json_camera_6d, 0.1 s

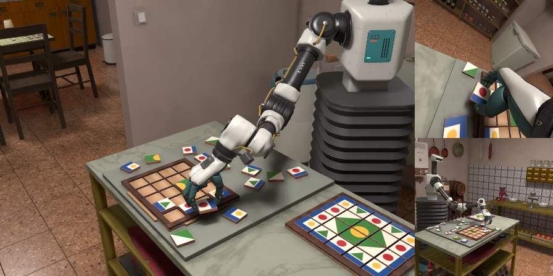R -5 180 1147, 3 89 45, -95 17 -27, 46, tips 15 16 124, 24 77 125, 6 78 125, -10 43 56, -22 42 51. Base. Camera 751, -3 -89 -45
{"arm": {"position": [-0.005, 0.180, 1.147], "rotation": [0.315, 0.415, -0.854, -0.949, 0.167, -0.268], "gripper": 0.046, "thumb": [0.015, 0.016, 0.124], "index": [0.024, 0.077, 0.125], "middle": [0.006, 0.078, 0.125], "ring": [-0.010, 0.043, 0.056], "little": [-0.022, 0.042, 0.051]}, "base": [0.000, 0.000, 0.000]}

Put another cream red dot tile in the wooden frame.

{"arm": {"position": [-0.005, 0.175, 1.159], "rotation": [0.136, 0.439, -0.888, -0.990, 0.090, -0.107], "gripper": 0.031, "thumb": [0.015, 0.029, 0.123], "index": [0.024, 0.070, 0.124], "middle": [0.007, 0.071, 0.123], "ring": [-0.010, 0.043, 0.056], "little": [-0.022, 0.042, 0.051]}, "base": [0.000, 0.000, 0.000]}
